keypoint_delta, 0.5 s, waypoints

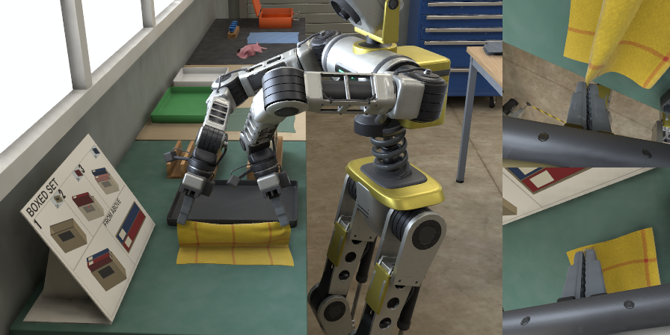R -187 741 1371, -36 90 -25, 8 29 95, 2. L 61 742 1353, 32 90 -30, 7 29 95, 3. Base. Camera 826, -1 40 91, 100 3 0

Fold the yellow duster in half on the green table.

R501514491501499500500497491 L501514492500497490500499499 B500500500
